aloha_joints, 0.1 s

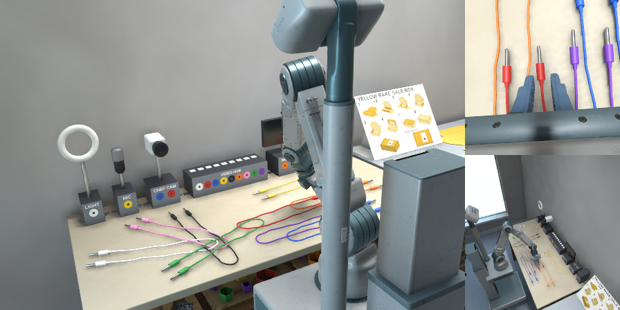R joints -14 21 -30 128 -39 30 108, 433 -195 49, 1 -50 -87, -100 -2 0, 22. Torso joints 420. Base. Camera -633 593 703, 86 -37 -35, -41 -91 -6
[-0.238, 0.375, -0.526, 2.243, -0.674, 0.521, 1.888, 0.20, 0.420, 0.000, 0.000, 0.000]

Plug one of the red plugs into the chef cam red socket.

[-0.217, 0.437, -0.538, 2.249, -0.691, 0.439, 1.901, 0.20, 0.420, 0.000, 0.000, 0.000]
